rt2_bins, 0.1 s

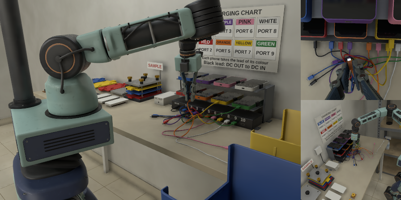R 561 168 109, 14 8 -99, 52 -85 1, 11. Base. Camera -117 -689 417, 47 84 -28, 87 -50 -3

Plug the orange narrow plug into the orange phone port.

0 134 131 127 128 128 112 255 128 128 128
